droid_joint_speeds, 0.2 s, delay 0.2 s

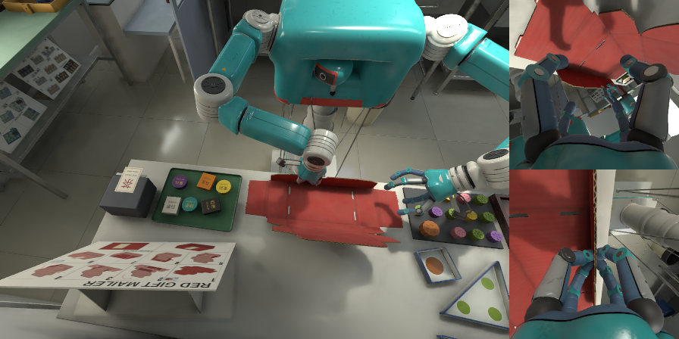R joints 88 36 -80 94 -79 85 119, 416 -83 56, -20 -1 -98, -69 71 14, 0, tips 0 -6 120, 8 0 121, 0 8 121, -8 0 120. L joints 66 62 -59 98 -65 61 40, 482 158 111, -1 -67 -74, 100 -1 -1, 90, tips 0 52 123, 52 0 123, 0 -52 123, -51 0 123. Torso joints 374. Base. Camera 815 -180 732, -52 -9 -85, -11 99 -4

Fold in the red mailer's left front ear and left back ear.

[0.00, 0.01, -0.01, 0.03, -0.02, -0.01, 0.02, 1.00, 0.000, 0.000, 0.000, 0.000, 0.000, 0.000, 0.000, 0.000, 0.000, 0.000, 0.000, 0.000, 0.00, 0.00, 0.00, 0.00, 0.00, 0.00, 0.00, 0.28, 0.000, 0.000, 0.000, 0.000, 0.000, 0.000, 0.000, 0.000, 0.000, 0.000, 0.000, 0.000, 0.000, 0.000, 0.000, 0.00]
